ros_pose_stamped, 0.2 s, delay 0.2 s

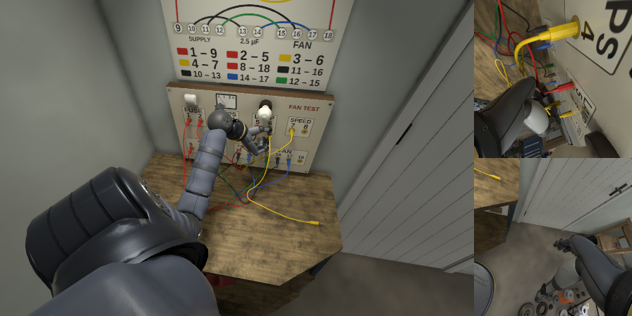R 361 -193 160, -14 -6 -99, 98 10 -14, 96, tips 15 -12 123, 21 106 124, 4 106 125, -13 107 122, -28 104 102. L 571 413 248, 92 -38 -6, 4 -5 100, 1, tips 18 -34 106, 18 -57 108, 6 -44 64, -10 -42 57, -22 -41 52. Base. Head 49 46. Camera 103 61 728, 46 53 -72, 76 -65 0
right_pose: {position: {x: 0.3607, y: -0.1927, z: 0.1600}, orientation: {x: -0.667, y: -0.741, z: 0.067, w: 0.032}}
right_gripper: {position: 0.0960}
right_thumb: {thumb_x: 0.0150, thumb_y: -0.0121, thumb_z: 0.1231}
right_index: {index_x: 0.0211, index_y: 0.1057, index_z: 0.1242}
right_middle: {middle_x: 0.0040, middle_y: 0.1063, middle_z: 0.1253}
right_ring: {ring_x: -0.0125, ring_y: 0.1067, ring_z: 0.1216}
right_little: {little_x: -0.0281, little_y: 0.1044, little_z: 0.1022}
left_pose: {position: {x: 0.5707, y: 0.4133, z: 0.2481}, orientation: {x: 0.610, y: 0.396, z: 0.388, w: 0.566}}
left_gripper: {position: 0.0014}
left_thumb: {thumb_x: 0.0184, thumb_y: -0.0343, thumb_z: 0.1062}
left_index: {index_x: 0.0184, index_y: -0.0572, index_z: 0.1079}
left_middle: {middle_x: 0.0061, middle_y: -0.0443, middle_z: 0.0642}
left_ring: {ring_x: -0.0099, ring_y: -0.0423, ring_z: 0.0569}
left_little: {little_x: -0.0218, little_y: -0.0411, little_z: 0.0519}
base: {forward: 0.0000, left: 0.0000, turn_left: 0.000}
head: {pan: 0.860, tilt: 0.799}

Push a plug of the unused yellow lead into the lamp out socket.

right_pose: {position: {x: 0.3605, y: -0.1929, z: 0.1599}, orientation: {x: -0.667, y: -0.741, z: 0.067, w: 0.032}}
right_thumb: {thumb_x: 0.0149, thumb_y: -0.0120, thumb_z: 0.1231}
right_ring: {ring_x: -0.0126, ring_y: 0.1067, ring_z: 0.1216}
left_pose: {position: {x: 0.5733, y: 0.4157, z: 0.2472}, orientation: {x: 0.610, y: 0.397, z: 0.389, w: 0.564}}
left_gripper: {position: 0.0000}
left_thumb: {thumb_x: 0.0192, thumb_y: -0.0390, thumb_z: 0.1042}
left_index: {index_x: 0.0197, index_y: -0.0527, index_z: 0.1054}
left_middle: {middle_x: 0.0060, middle_y: -0.0443, middle_z: 0.0636}
left_ring: {ring_x: -0.0105, ring_y: -0.0426, ring_z: 0.0565}
left_little: {little_x: -0.0218, little_y: -0.0410, little_z: 0.0520}
head: {pan: 0.857, tilt: 0.798}
